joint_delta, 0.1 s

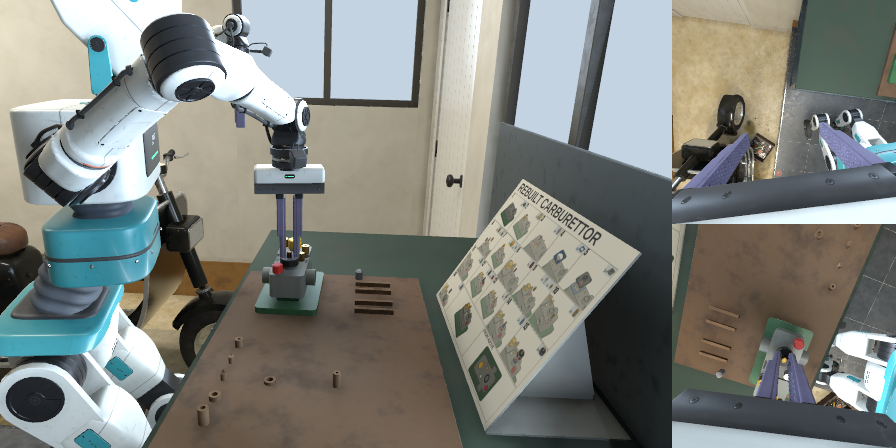R joints 132 37 -127 113 -61 71 155, 406 -171 124, 0 0 -100, -100 8 0, 14. L joints 169 66 -136 98 -59 115 -153, 336 414 318, 0 0 -100, 0 -100 0, 128. Torso joints 299. Base. Camera 293 -1062 455, 21 93 -29, 98 -22 2

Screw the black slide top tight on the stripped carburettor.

R485508519500489513392500 B500500500
